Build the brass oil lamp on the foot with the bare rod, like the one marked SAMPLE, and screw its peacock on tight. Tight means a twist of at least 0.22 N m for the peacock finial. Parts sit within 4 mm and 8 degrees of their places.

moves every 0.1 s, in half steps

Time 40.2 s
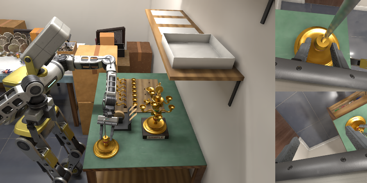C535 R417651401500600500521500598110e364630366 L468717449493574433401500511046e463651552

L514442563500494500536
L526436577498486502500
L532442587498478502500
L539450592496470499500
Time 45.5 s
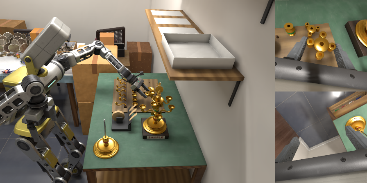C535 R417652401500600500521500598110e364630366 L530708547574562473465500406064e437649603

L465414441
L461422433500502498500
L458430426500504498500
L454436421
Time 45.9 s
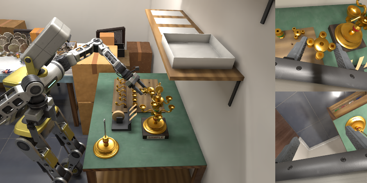C535 R417651401500600500521500598110e364630366 L523694534574562472464501407064e436644603

L453442419e520472479
L451448417500502500500e525468472
L449452414498504500500e528470466
L448458414e531472459
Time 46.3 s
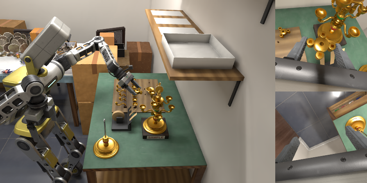C535 R417651401500600500521500598110e364630366 L511681514573561470462500408064e441638597

L448458412500504500500e535468451
L448462410e536464443
L446466410500502500500e535462435
L446470410500504500500e534466429
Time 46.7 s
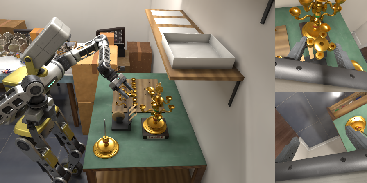C535 R417651401500600500521500598110e364630366 L499674495572562469460501408064e448631585

L446472410e531466422
L444476410e528466418
L445478408498504500500e521466410
L445482406e516470405
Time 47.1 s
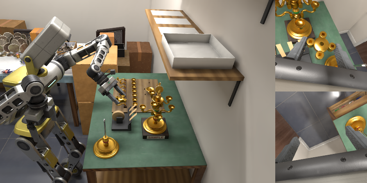C535 R417651401500600500521500598110e364630366 L487669475571562467458500409064e454623567

L445484408e511474400
L443490407500504500500e505480397
L445494408e501486399
L449506414e496494402
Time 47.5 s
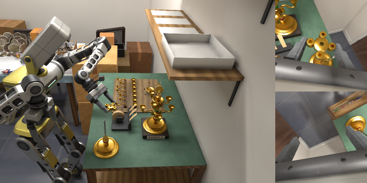C535 R417651401500600500521500598110e364630366 L477667458571562466457500410064e456619545

L456514426
L471522453
L487524480
L498516498
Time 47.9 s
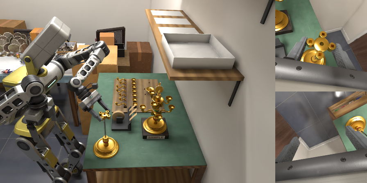C535 R417651401500600500521500598110e364630366 L470672447571562466456500410064e455620532

hold
hold
hold
L498500500
L496504501
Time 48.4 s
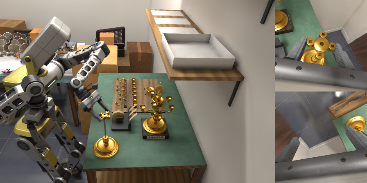C535 R417651401500600500521500598110e364630366 L470673447571562466456500410064e455621531

L494508501
L496510501
L498510500500502498500
L500510500
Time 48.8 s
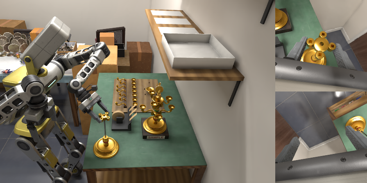C535 R417651401500600500521500598110e364630366 L469675447571561465456500410064e455622531

L500510500500500500500
L498510500
L500510500
L500508502
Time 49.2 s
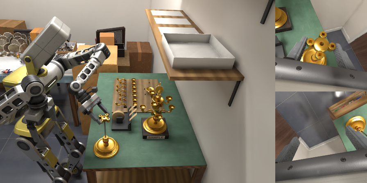C535 R417651401500600500521500598110e364630366 L469677447571562465456500410064e456623530

L500506502
hold
hold
hold
L500512500
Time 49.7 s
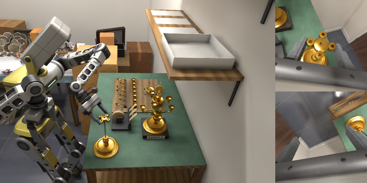C535 R417651401500600500521500598110e364630366 L469678447571562465456500410064e456623530

L500530500
L498552500e505522485
L498568500e507532481
L498578500e510542479
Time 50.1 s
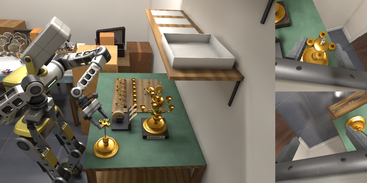C535 R417651401500600500521500598110e364630366 L469689447571562465456500410064e457628528

L500580500e509546481
L500576500e507544483
L500568500e503542480
L500548500
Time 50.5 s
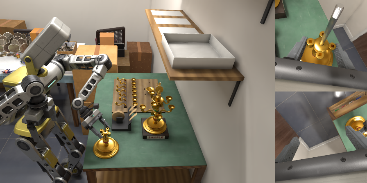C535 R417651401500600500521500598110e364630366 L470705447571562465456500410064e459638523

L498528500
L500512502
hold
hold
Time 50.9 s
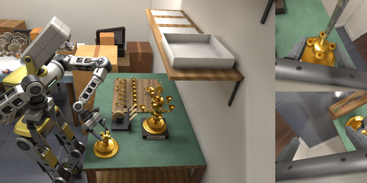C535 R417651401500600500521500598110e364630366 L469709447571562465456500410064e459641523

L498498500
L500500500500500500513
L500500500
L500500500
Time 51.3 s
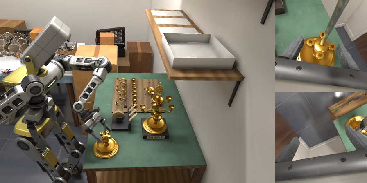C535 R417651401500600500521500598110e364630366 L469709447571562465456500410077e459641523

hold
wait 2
L491492505
L480482511
L469464527
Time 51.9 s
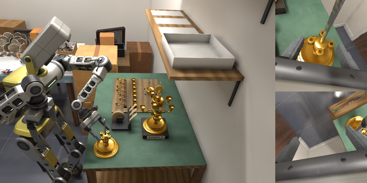C535 R417651401500600500521500598110e364630366 L467707449571562465456500410077e459640523

L468450545500498500471
L489444567500494502500e503452557
L514450586501492504500e502452584
L537458593503490507500e499460601
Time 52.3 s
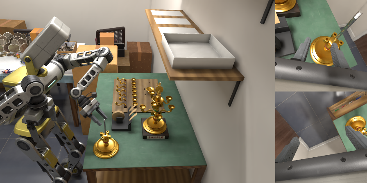C535 R417651401500600500521500598110e364630366 L466695464571563468459500409048e460631535

L549468593505486507500e496472607
L555476592505484507500e491482604
L558482591503484509500e484488605
L564486590503484509500e479494600
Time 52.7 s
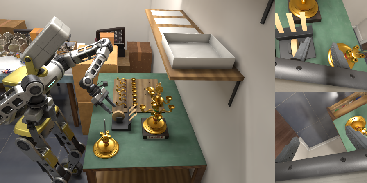C535 R417651401500600500521500598110e364630366 L478690484570568478470500405048e458626558

L566490588503484509500e475500591
L566496588503484509500e472506582
L567498586503482509500e473512575
L569502587503484509500e473516564
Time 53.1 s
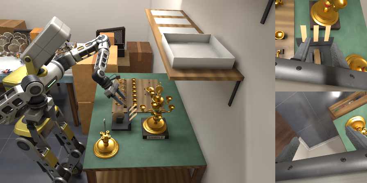C535 R417651401500600500521500598110e364630366 L492689503567573487482500402048e452628576

L569506585501484508500e472514556
L569510585501484508500e476514545
L569512583501484508500e482516535
L571516583503484509500e487516526
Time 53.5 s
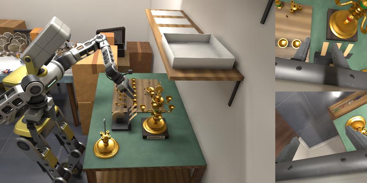C535 R417651401500600500521500598110e364630366 L508692521563577495493500400048e447631587

L572518581501484508500e491516519
L570520579501484508500
L570524579501484508500
L570528579499484508500
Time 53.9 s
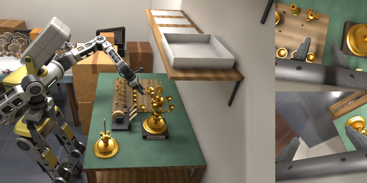C535 R417651401500600500521500598110e364630366 L523697538558581503505500400048e446635590

L568530576499484508500
L569534574499484508500
L569538572499484508500e522518475
L569542572499486508500
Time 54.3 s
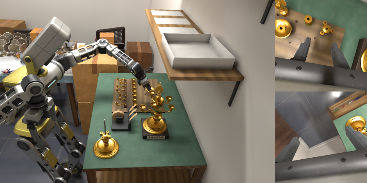C535 R417651401500600500521500598110e364630366 L536703552553585508516499401048e449639587

L566544568499488506500
L561550561499492504500
L553552549500496502500
L535544530
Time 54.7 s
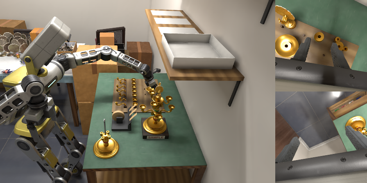C535 R417651401500600500521500598110e364630366 L550715566548587510522499402048e455648579

L518530513
L508514503
L502506500
hold
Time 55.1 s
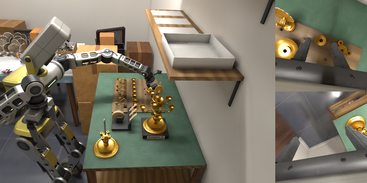C535 R417651401500600500521500598110e364630366 L552718567549587510522499402048e457652577

hold
L502510498502498500500
L506524499
L510542500
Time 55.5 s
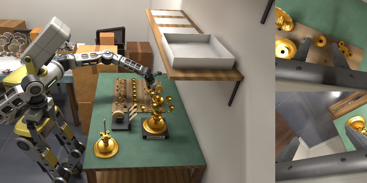C535 R417651401500600500521500598110e364630366 L553722567548587511523500403048e458653575

L514550502
L510542502
L506528501
L504512503
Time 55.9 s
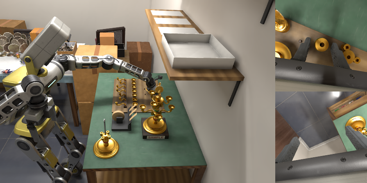C535 R417651401500600500521500598110e364630366 L554729568549587511523500403048e459660570

L502504500
hold
hold
L498500500500500500460
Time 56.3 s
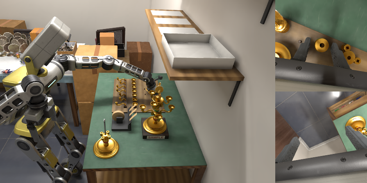C535 R417651401500600500521500598110e364630366 L555730568549587511523500403048e459661569

L498500500500500500460
L500500502500500500463
hold
hold
hold
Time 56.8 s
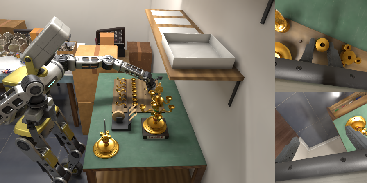C535 R417651401500600500521500598110e364630366 L554730568549587511523500403029e459660569

L500486498
L498472498
L486452489500502500500
L466440476500508500500
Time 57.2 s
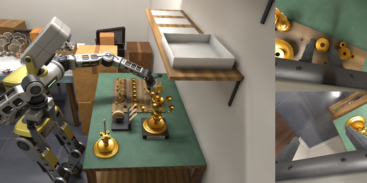C535 R417651401500600500521500598110e364630366 L553724567549587511522500402029e458656573

L444438460500518500500
L430444448500528500500
L423446438500542500500e457454564
L418446432500556502500e454464559
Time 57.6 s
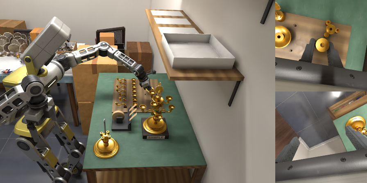C535 R417651401500600500521500598110e364630366 L540712556550586501502501400029e450644587

L418448423500564502500e457476550
L418450419500568500500
L421450416500570500500
L421448414500570502500
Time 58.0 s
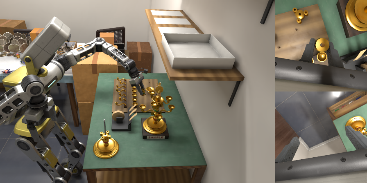C535 R417651401500600500521500598110e364630366 L520700538543587475449501414029e442641596

L424450410500568502500
L426452408500568500500
L427454405498570500500e511486486
L429454403498570502500e518482475
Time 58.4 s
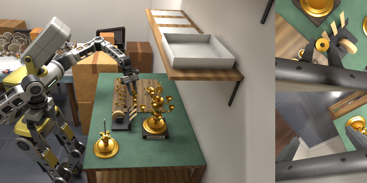C535 R417651401500600500521500598110e364630366 L506691521529587459418501443029e442639596

L433454402500568502500
L436456400500568500500
L438458400498566500500
L440460401498566502500
